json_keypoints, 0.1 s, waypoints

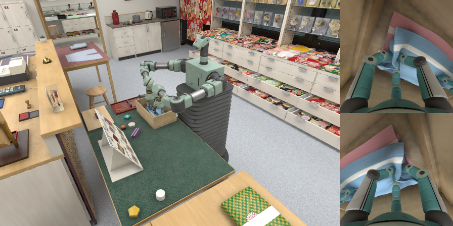R 413 -202 37, 0 0 -100, -85 -53 0, 7, tips 0 -8 147, 13 10 147, -10 5 147. L 406 -42 38, 0 1 -100, 89 -46 -1, 8, tips 0 9 147, 14 -8 147, -10 -6 146. Base. Camera 998 1226 972, -39 -74 -55, -87 49 -4
{"right": {"points": [412.6, -202.8, 156.7, 424.1, -195.1, 36.7, 401.0, -209.7, 36.7], "thumb": [0.0, -7.8, 146.6], "index": [12.6, 9.9, 147.2], "middle": [-9.9, 5.0, 147.0]}, "left": {"points": [406.4, -44.0, 157.8, 418.9, -48.9, 37.7, 394.0, -36.0, 37.8], "thumb": [0.0, 8.7, 146.7], "index": [13.9, -8.0, 147.0], "middle": [-9.8, -5.7, 146.0]}, "base": [0.0, 0.0, 0.000]}

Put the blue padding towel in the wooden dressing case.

{"right": {"points": [412.5, -202.5, 156.1, 421.1, -197.0, 36.1, 404.1, -207.5, 36.1], "thumb": [0.0, -0.6, 143.3], "index": [3.8, 2.2, 142.3], "middle": [0.1, -0.2, 141.7]}, "left": {"points": [406.1, -42.5, 157.0, 415.3, -47.3, 37.1, 397.7, -37.9, 37.0], "thumb": [0.0, -2.9, 140.7], "index": [-2.2, 1.0, 138.0], "middle": [3.7, 2.3, 138.0]}, "base": [0.1, 0.2, 0.000]}
